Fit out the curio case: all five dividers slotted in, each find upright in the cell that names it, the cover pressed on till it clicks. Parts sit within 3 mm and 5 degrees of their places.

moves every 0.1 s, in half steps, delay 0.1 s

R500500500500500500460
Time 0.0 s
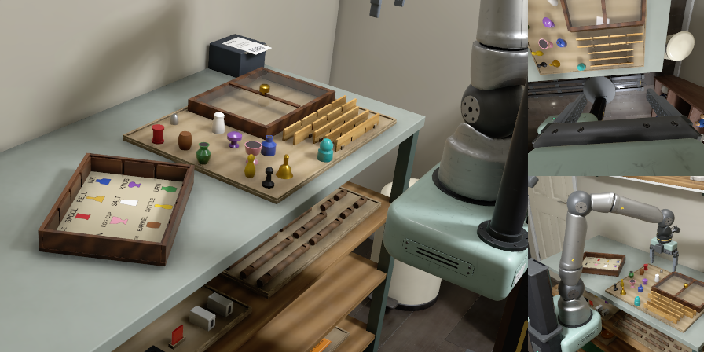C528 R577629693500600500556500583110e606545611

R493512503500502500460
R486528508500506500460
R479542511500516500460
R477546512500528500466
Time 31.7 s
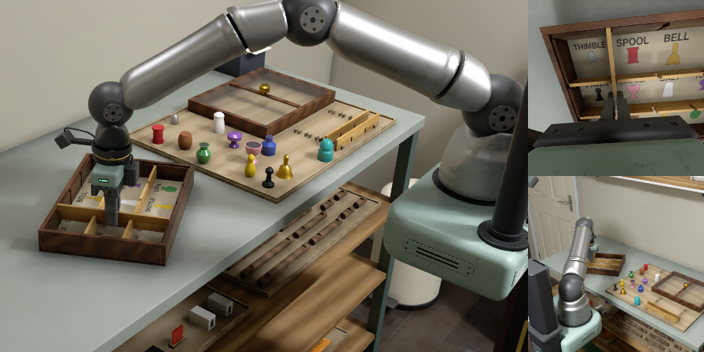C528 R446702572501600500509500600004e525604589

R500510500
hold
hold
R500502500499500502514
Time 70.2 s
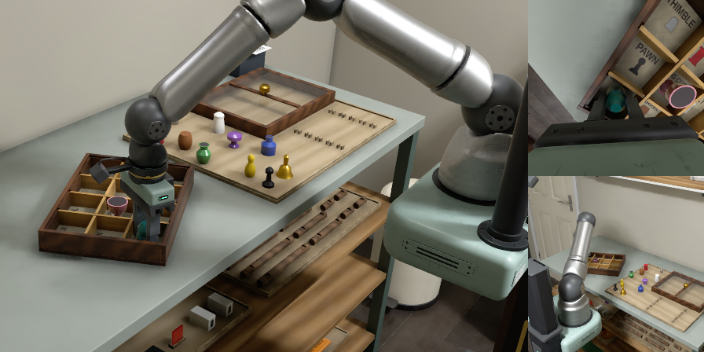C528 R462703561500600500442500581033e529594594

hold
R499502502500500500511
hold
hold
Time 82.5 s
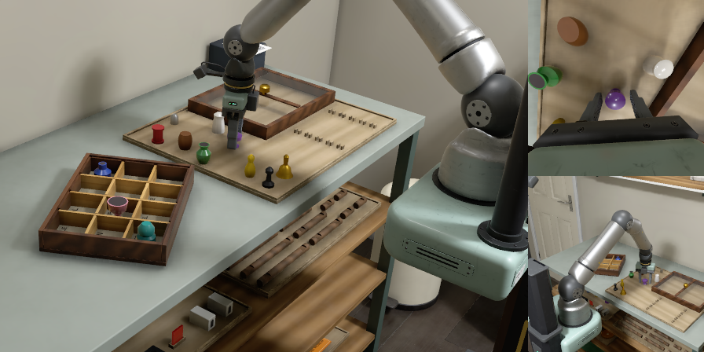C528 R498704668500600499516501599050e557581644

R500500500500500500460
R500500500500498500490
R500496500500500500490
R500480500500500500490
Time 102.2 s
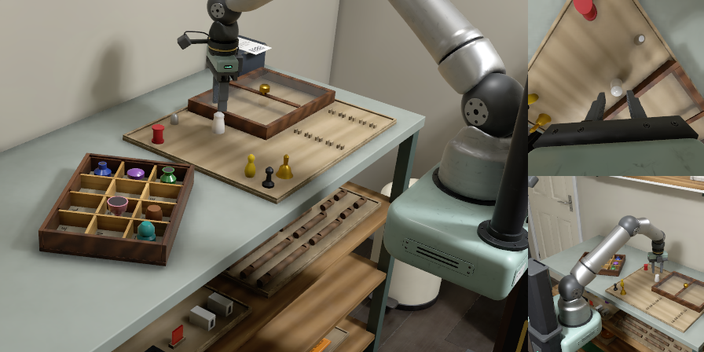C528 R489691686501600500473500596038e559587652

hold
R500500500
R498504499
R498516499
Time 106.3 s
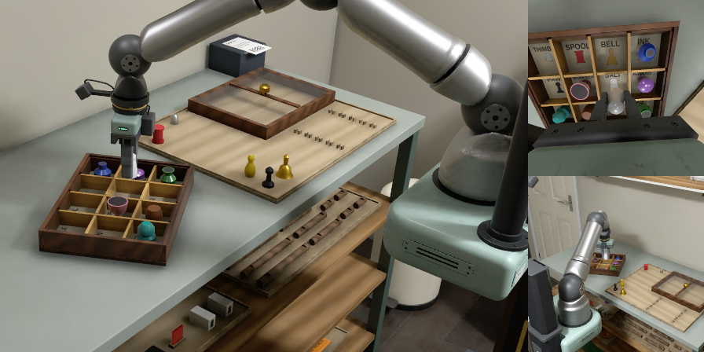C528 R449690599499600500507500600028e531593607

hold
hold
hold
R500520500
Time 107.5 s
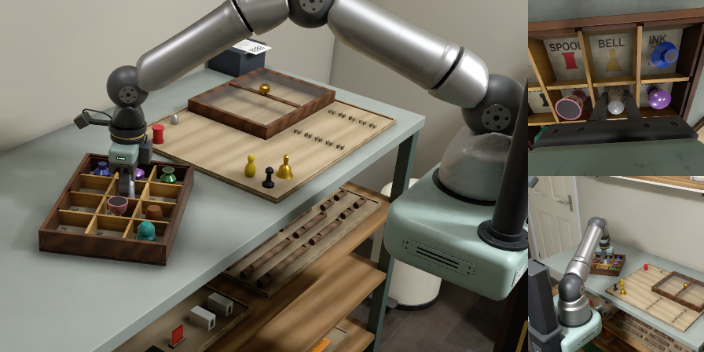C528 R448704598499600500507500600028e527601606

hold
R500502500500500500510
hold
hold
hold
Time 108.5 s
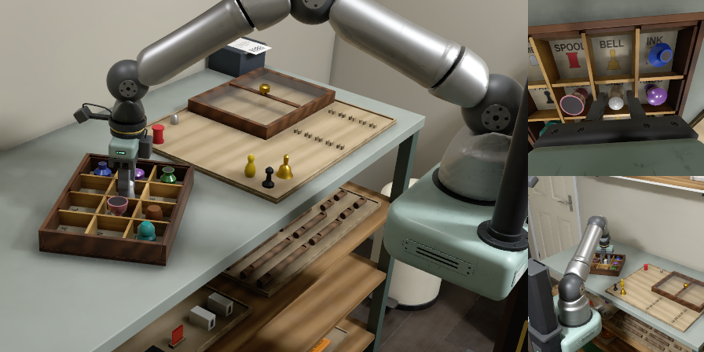C528 R448700598499600500507500600038e528598607

R508446561
R509474587501500503500
R509492601500500504500
R511496602500500504500
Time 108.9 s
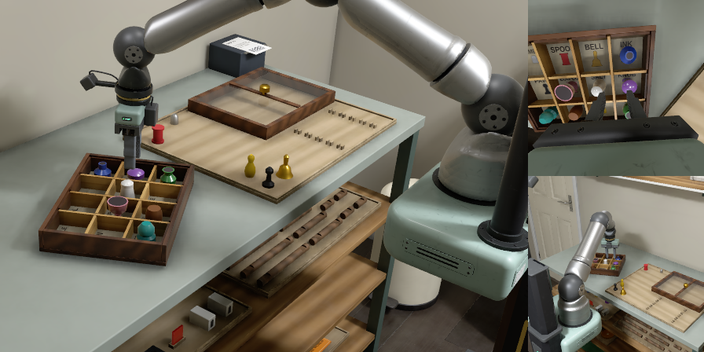C528 R449689611498600500507500600038e533592613

R510500599
R510500599501500503500
R510500599500500504500
R511500602500500504500
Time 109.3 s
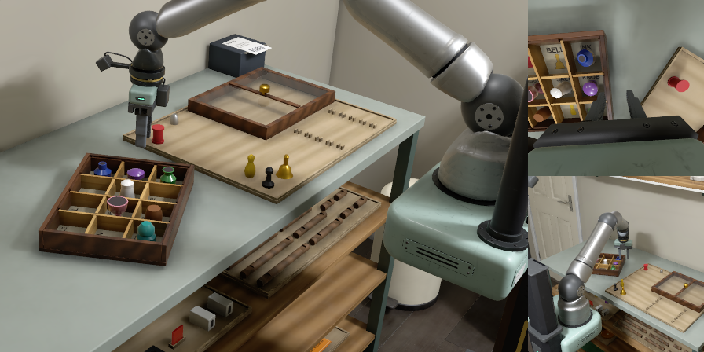C528 R452688633496600500507500600038e536592624

R510502599501500503500
R510502597502500504500
R510506585
R508510568501500503500
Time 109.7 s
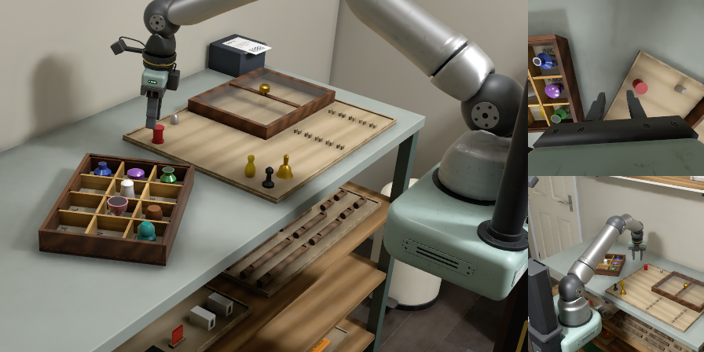C528 R454688656493600500507500600038e540595634

R504514544
R503514525
R500510512
hold
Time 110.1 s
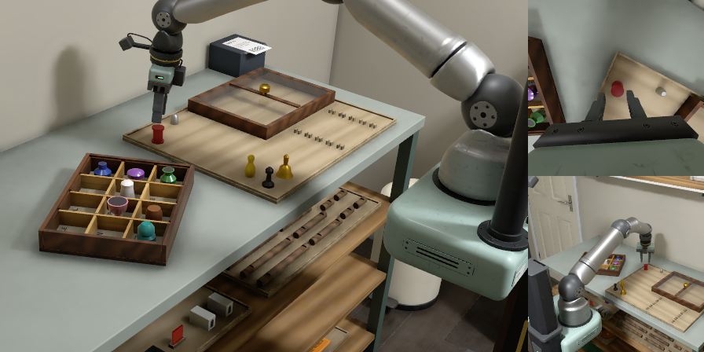C528 R456691666492600500507500600038e540599640

hold
hold
R500516500
R500532500
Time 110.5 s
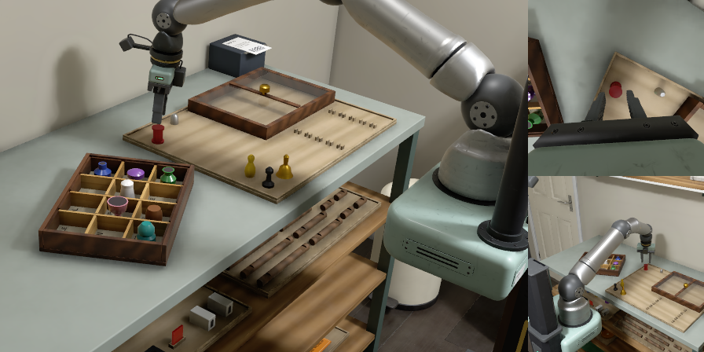C528 R456692667491600501507500600038e540599640

R500544500
R498546499
R501538498
R500526500
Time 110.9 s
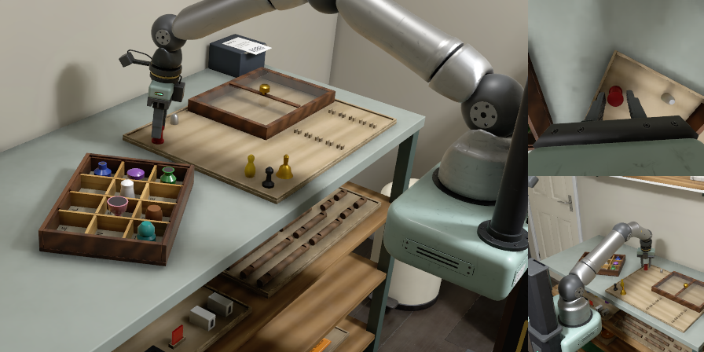C528 R455701667492600501507500600038e538604640

R500512500
hold
hold
hold
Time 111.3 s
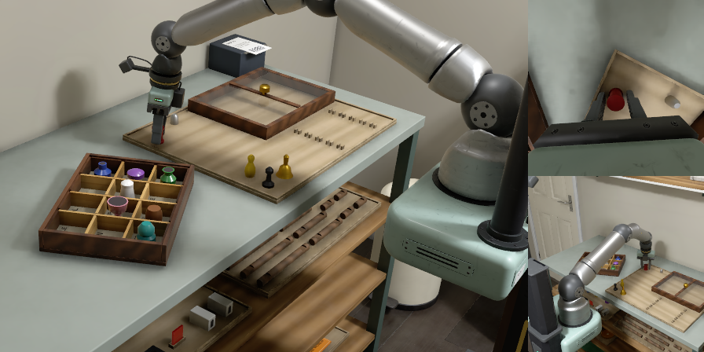C528 R455704667491600501507500600038e538606641

hold
R500500500500500500462
hold
hold
hold
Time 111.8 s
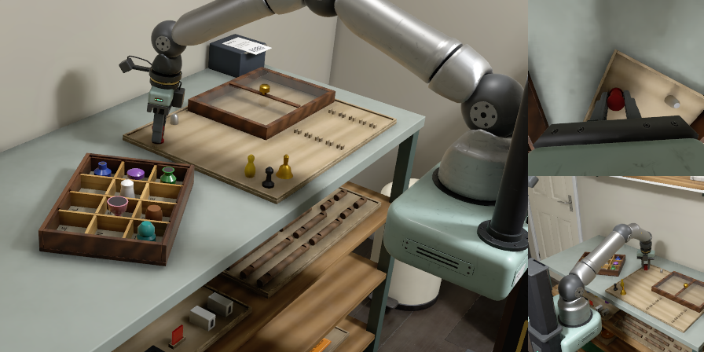C528 R455704667491600501507500600027e538606641

R500488500
R500468500
R497444486
R489428463
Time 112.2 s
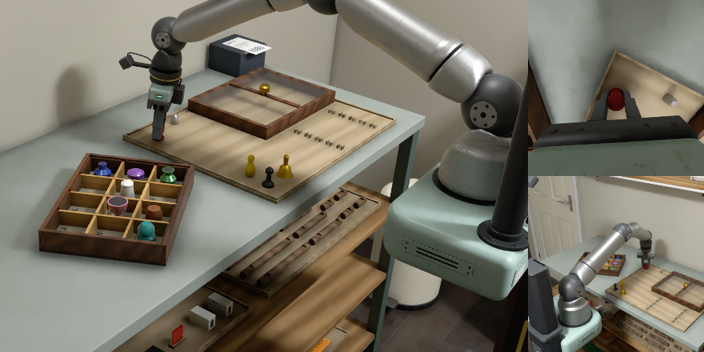C528 R455700667491600501507500600026e538604640

R482434438
R473458416e492476463
R471480401
R469492397
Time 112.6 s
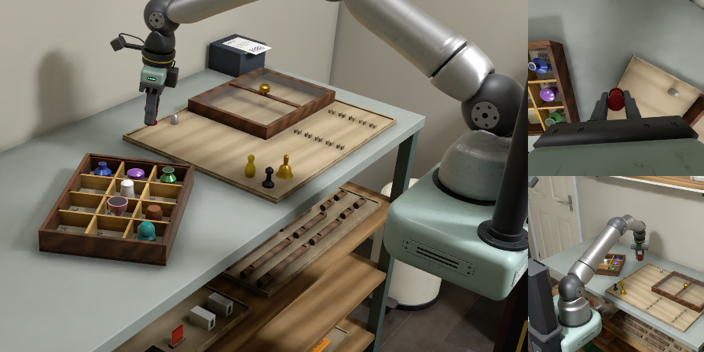C528 R452687654491600501507500600026e538596634

R469498397
R469502397
R469500397
R469498397
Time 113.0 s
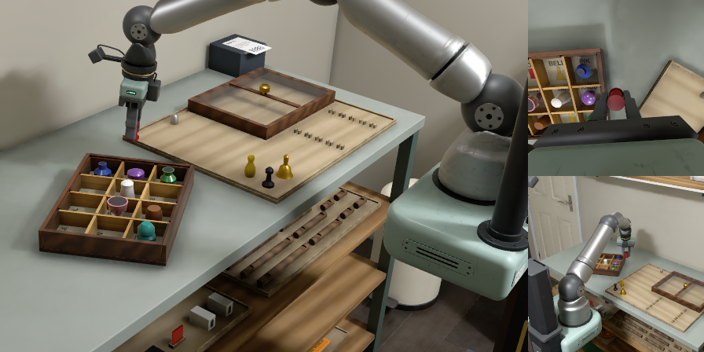C528 R445687631492600501507500600026e534595622

R469500397
R470502398
R470502398
R470502398
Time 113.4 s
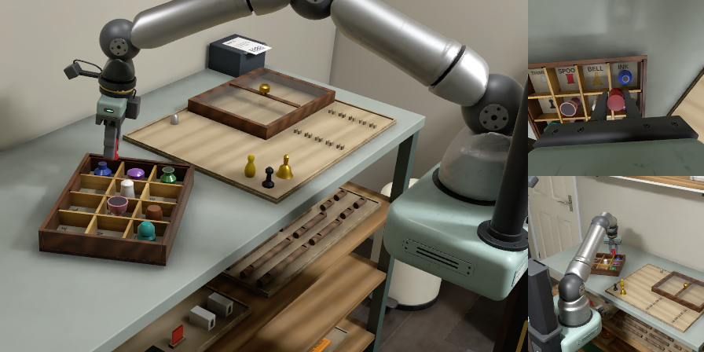C528 R438686608492600501507500600026e528599610

R471506405
R475510417
R482514440
R488518465
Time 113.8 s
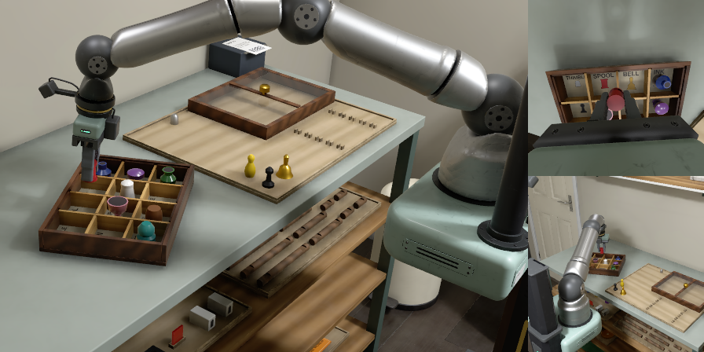C528 R431688587492600501507500600026e523607597

R494514483
hold
hold
hold
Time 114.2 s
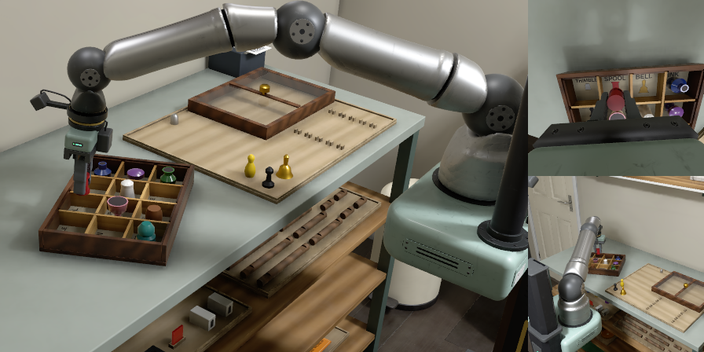C528 R430690582491600501507500600026e522611594

R501520498
R501540498
R500552500
R500550500
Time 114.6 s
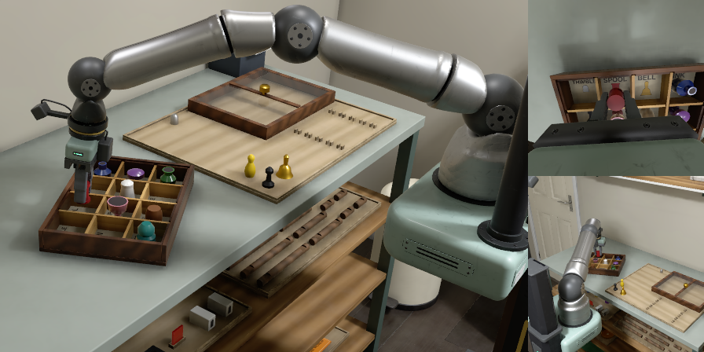C528 R430696582492600501507500600026e521613594

R500540500
R500524500
hold
R500502500
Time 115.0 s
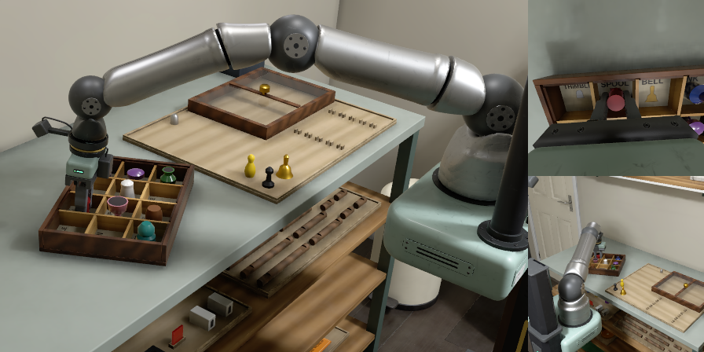C528 R430703582491600501507500600027e520617594

R500502500
hold
R500502500500500500511
hold
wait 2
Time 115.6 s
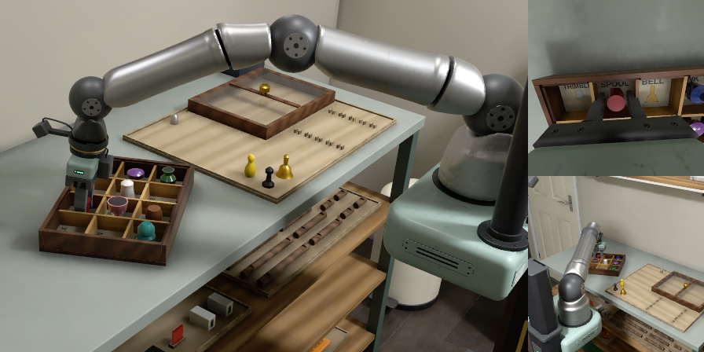C528 R430704582491600501507500600037e520618594

R500496500
R500480500
R503460502
R516440512
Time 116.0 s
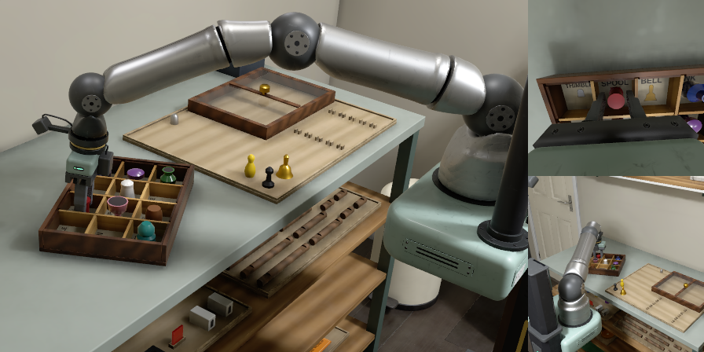C528 R430701582491600501507500600037e521616594

R533432522
R556450538499500497500e538410542
R575474550e544412552
R583490557499500497500
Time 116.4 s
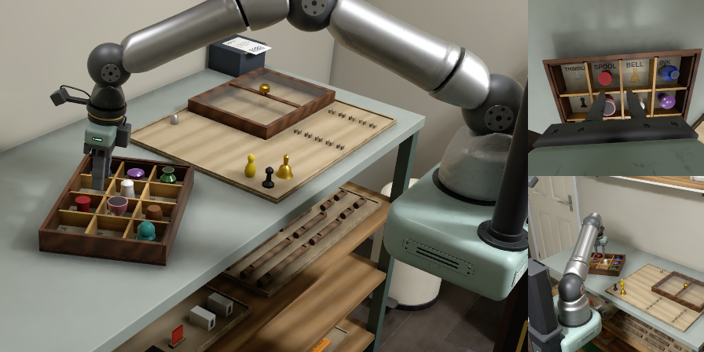C528 R440689588492600500507500600037e526600599

R585496556500500496500
R584500558
R583500559499500495500
R584498558
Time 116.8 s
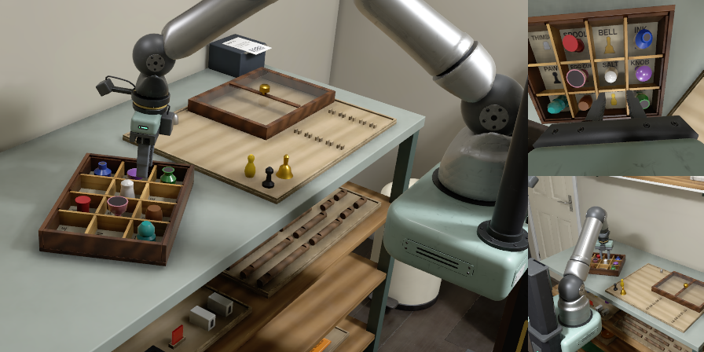C528 R456688600494600501507500600037e537584609

R583500557500500496500
R584500555
R583500557499502497500
R584500558499502495500
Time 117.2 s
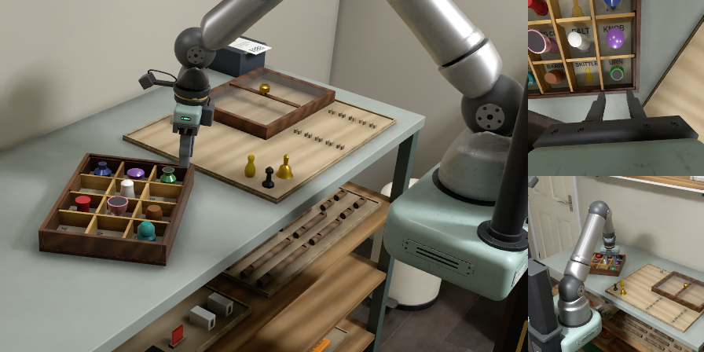C528 R477688614496600500507500600037e548573615

R584500558
R583500557500498496500
R579502555
R570508547499500497500
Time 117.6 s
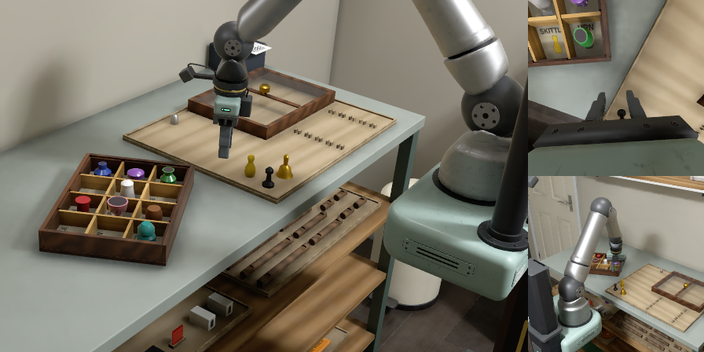C528 R496688626499600500507500600037e559566621

R556510538
R538512525
R521512515
R509510505
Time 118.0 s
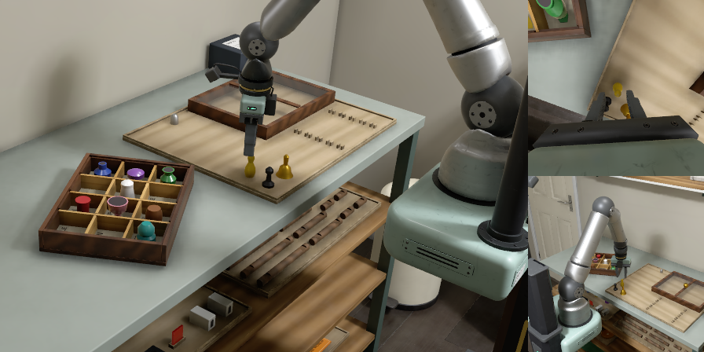C528 R507691634500600500507501600037e565563625

hold
R500500500
hold
R500502500
R502516501501500498500
R501532503
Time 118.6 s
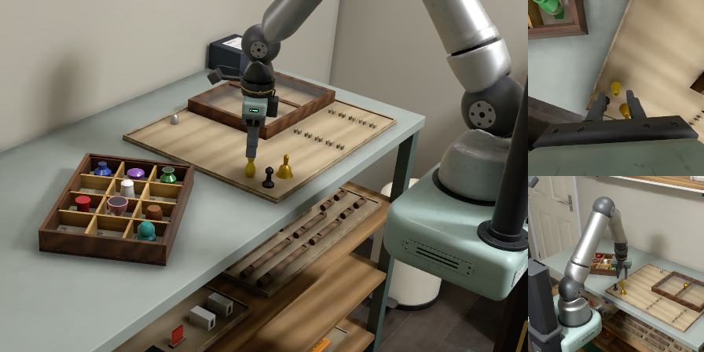C528 R507692634500600500507500600037e565563625

R499544502
R500550500
R501540498
R500526500
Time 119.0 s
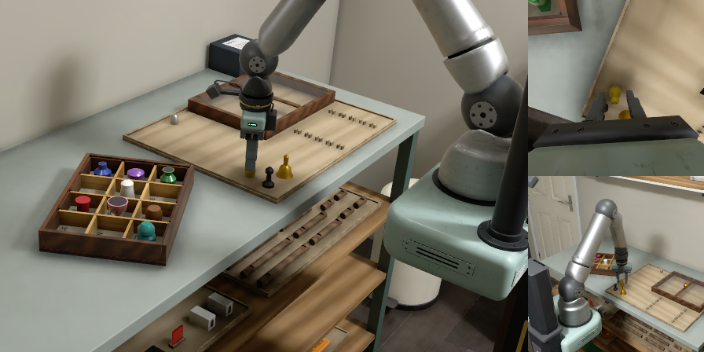C528 R508701634501600500507500600037e559568627

R500512500
R500504500
hold
hold
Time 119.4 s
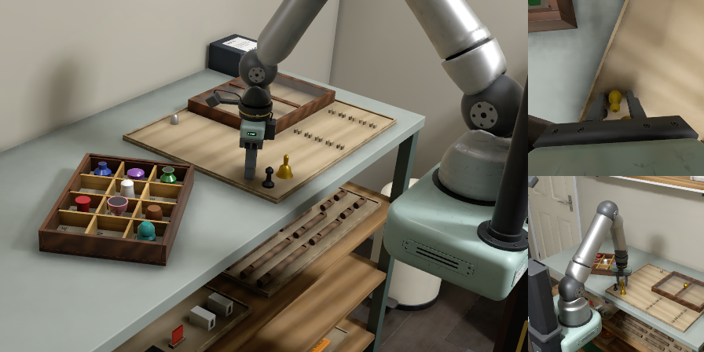C528 R508704634500600500507500600037e557570627

R500500500500500500462
hold
hold
hold
R500496500
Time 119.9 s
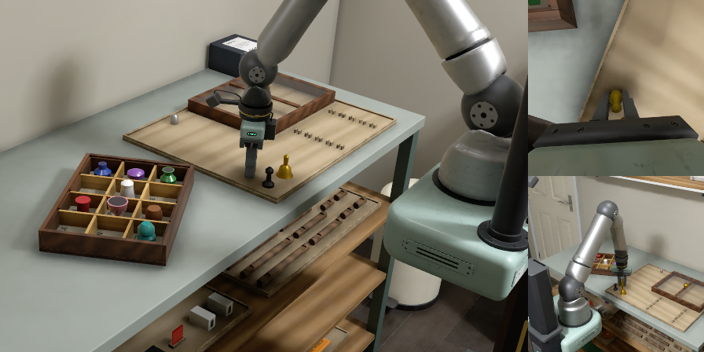C528 R508704634500600500507500600022e557570627

R500480500
R497460498
R485440486
R472432474
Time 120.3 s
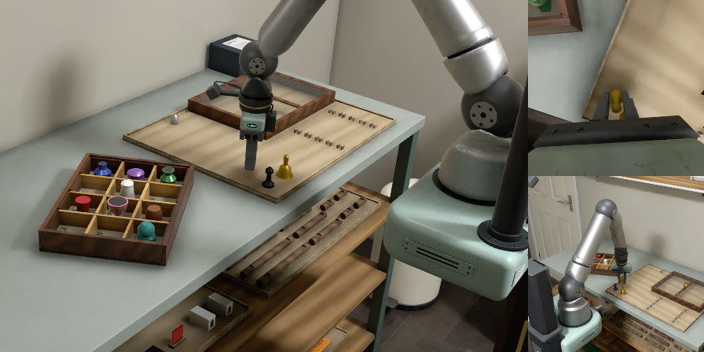C528 R507698634500600500507500600022e560568626

R451444457501500498500
R435464445
R427484435
R426494432e457526481
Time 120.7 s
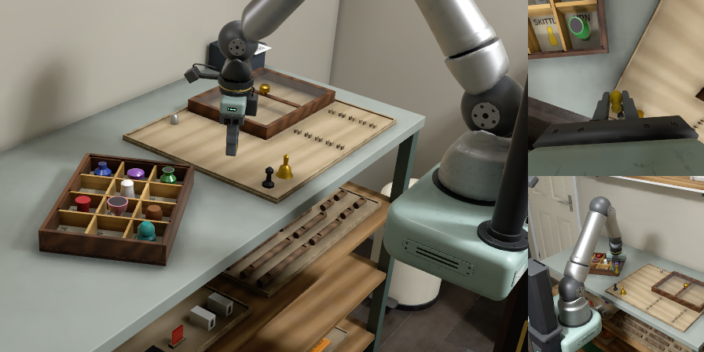C528 R495687623501600501507499600022e560565620

R425500434e456530480
R426502437
R427502435
R430504437
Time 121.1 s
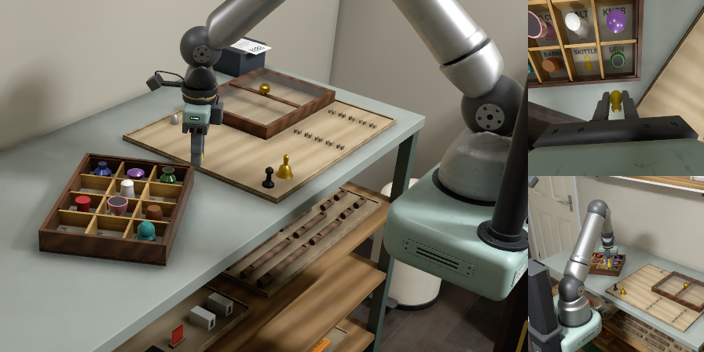C528 R479687609501600501507499600022e550571615

R440508445
R451512457
R467516473
R483516485
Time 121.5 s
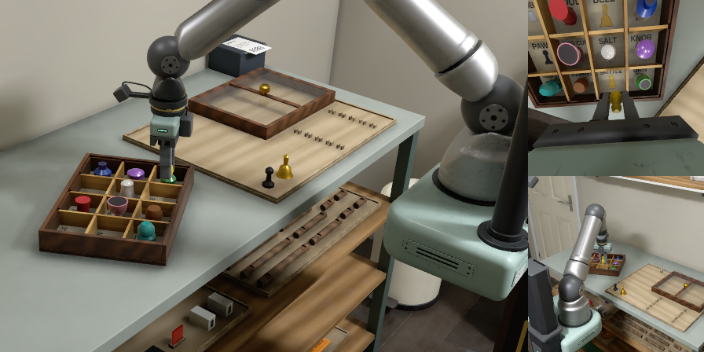C528 R466689598501600501507499600022e541579609

R494510494
hold
hold
R500500500
R500504500
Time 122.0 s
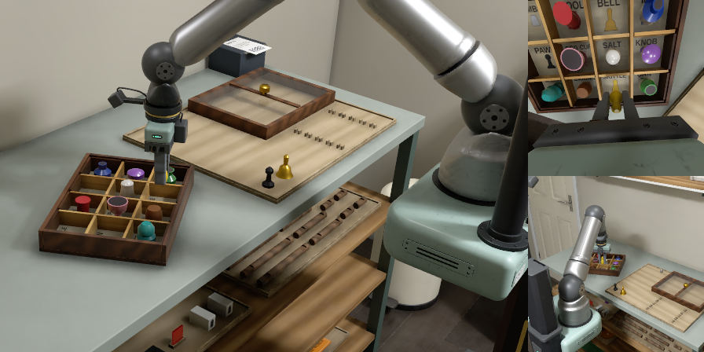C528 R465691597501600501507499600022e538582608

R501520498
R504538498
R503548499
R500548500
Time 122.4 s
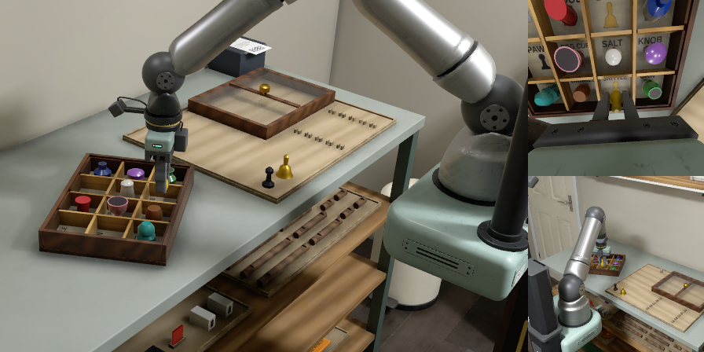C528 R465697596501600500507499600022e537584607

R500538500
R500524500
R500512500
hold
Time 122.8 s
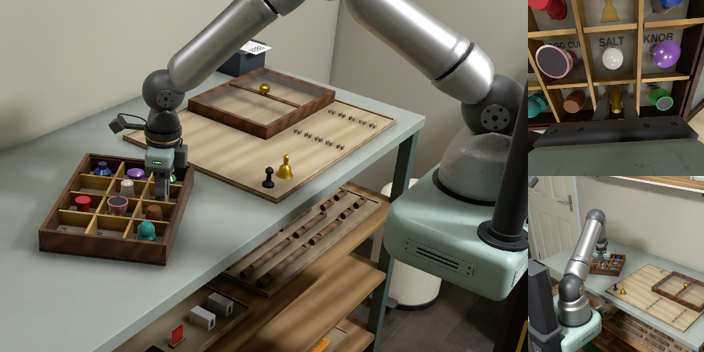C528 R465704596501600501507499600022e534588607

hold
R500500500500500500514
hold
hold
hold
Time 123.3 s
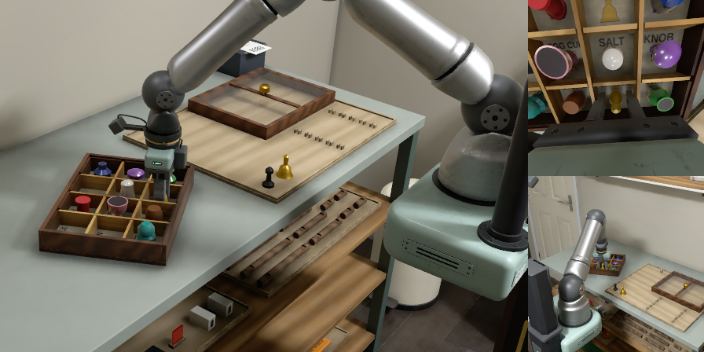C528 R465704596501600501507499600036e534588607

R500496500
R500478500
R501458503
R500436516
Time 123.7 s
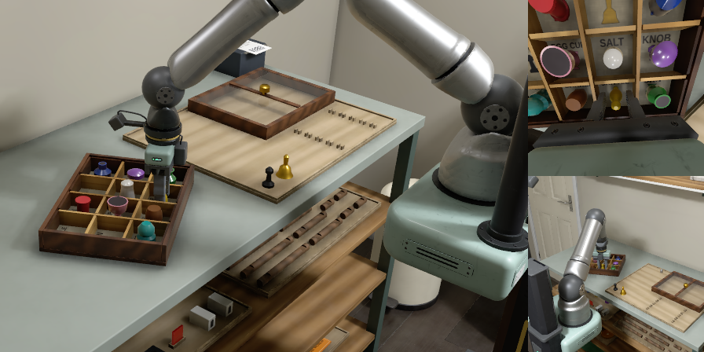C528 R465701596501600501507499600036e535587607

R498428534499500502500
R498448566500502504500
R498476592500504504500
R495492605500504504500
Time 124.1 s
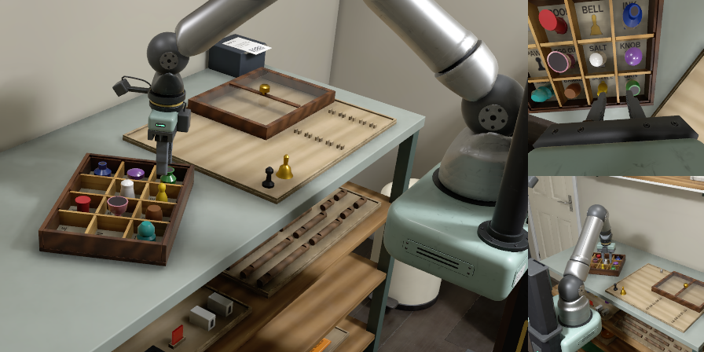C528 R465689607499600501508500600036e540580611

R495496605501502505500
R497500606500502507500
R497500606500504507500
R496500607500504507500
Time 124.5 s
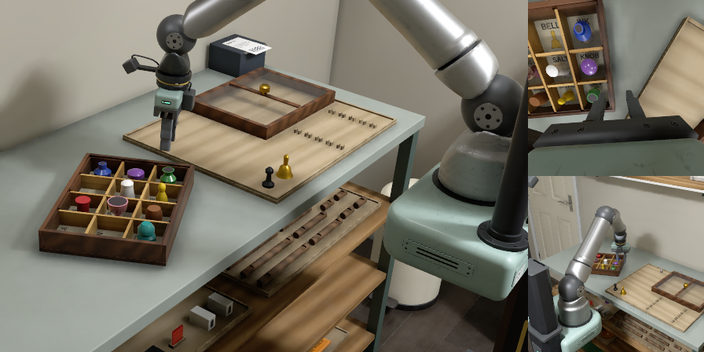C528 R464688631494600500510500599036e544581622

R495502605500502507500
R497502606501502505500
R497500606501504505500e512524554
R495500605500504507500
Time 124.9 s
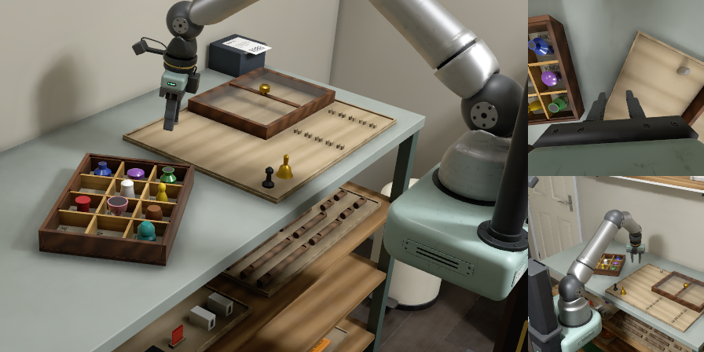C528 R464688654490599501513500599036e546585633

R494500606502502508500
R497500603502502508500
R498502601500504507500
R498506590
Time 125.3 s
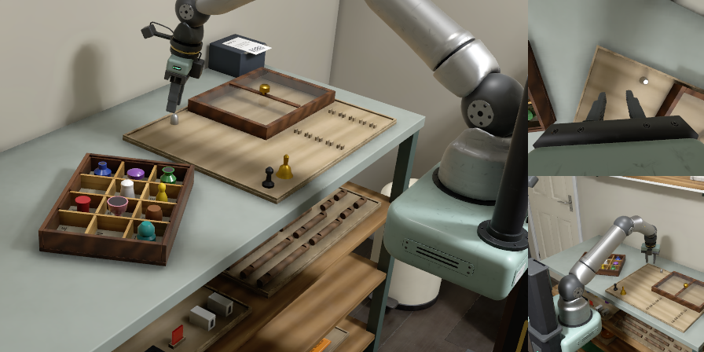C528 R463688678484599502515500599036e548592644

R496510572501502503500
R498514550
R500514528
R500510512502500501500
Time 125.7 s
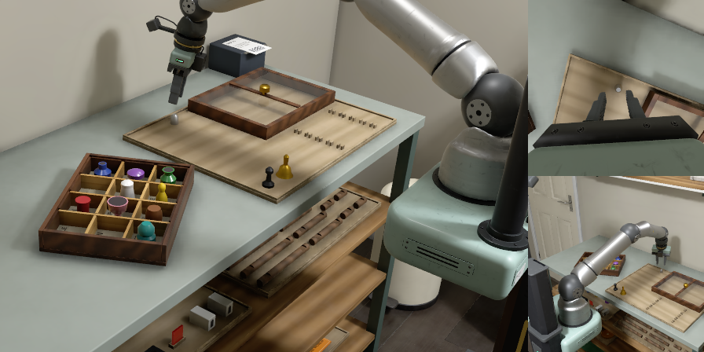C528 R463690692482598502516501599036e548601651

hold
hold
hold
R498516499
R498536499
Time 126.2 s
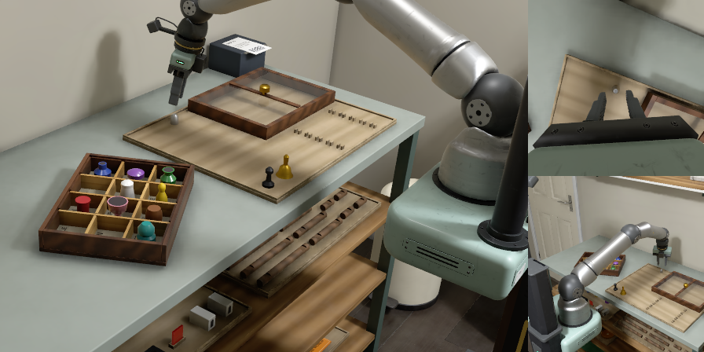C528 R463691693482598503516500599036e548602652

R497550501
R497550501
R500542500
R500528500
